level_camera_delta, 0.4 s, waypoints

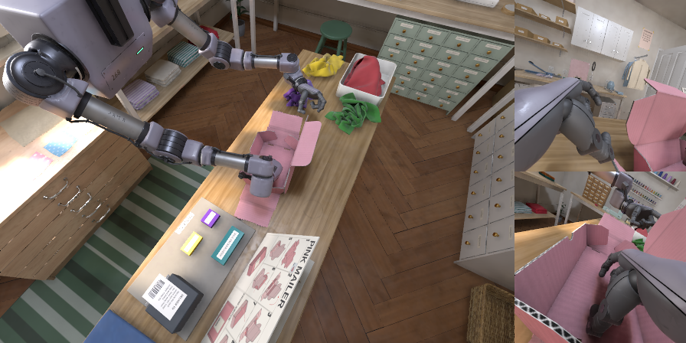R 20 861 489, -7 97 24, 45 -18 88, 34, tips 15 12 110, 24 80 113, 5 44 75, -11 40 66, -27 38 59. L 214 731 698, -6 47 -88, -87 41 28, 33, tips 15 -14 111, 24 -79 113, 5 -44 75, -11 -40 66, -27 -38 59. Base. Camera 1669, -2 87 50, 100 2 0

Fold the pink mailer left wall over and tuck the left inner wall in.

R498474496503497500506t493493499i500500499m500500500r500500500l500500501 L487496505504505492500t500500500i500500500m500500500r500500500l500500500 B500500500
